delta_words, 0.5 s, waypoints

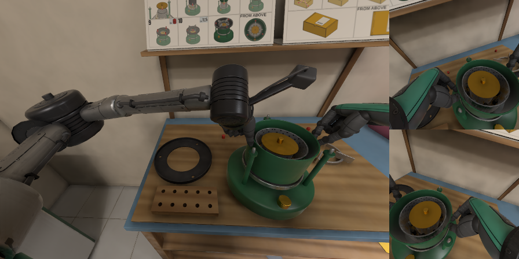R 313 252 273, -40 91 4, 10 0 100, 0, tips 15 37 124, 16 57 126, 6 44 74, -10 40 66, -20 35 60. L 136 253 281, 40 92 -1, 0 0 -100, 0, tips 15 -37 125, 16 -57 126, 6 -43 74, -10 -40 66, -19 -34 61. Base. Head 17 29. Camera 464, -3 60 80, 100 5 0

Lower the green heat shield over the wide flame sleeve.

R left 2 down 16 away 2 tipnear 2 tipleft 1t500500500i501498499m500500500r500500500l500501498 L right 4 down 12 away 2 tipnear 2t500500500i500502500m500500500r500500499l501500500 B500500500
